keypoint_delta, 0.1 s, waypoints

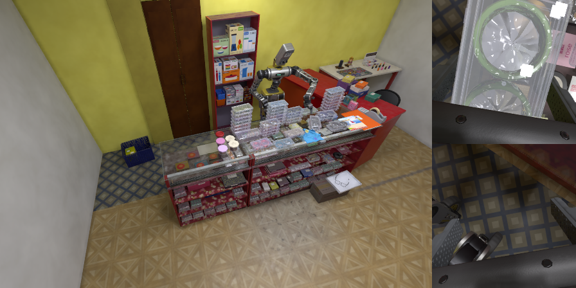R 628 1612 2265, 36 91 -19, -47 0 -88, 110. L 1028 1417 2064, 33 94 9, 27 0 -96, 99. Base. Camera 2359, -3 68 73, 100 5 0

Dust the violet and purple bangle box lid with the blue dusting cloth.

R500500500499500500500500500 L498467508497500505500500493
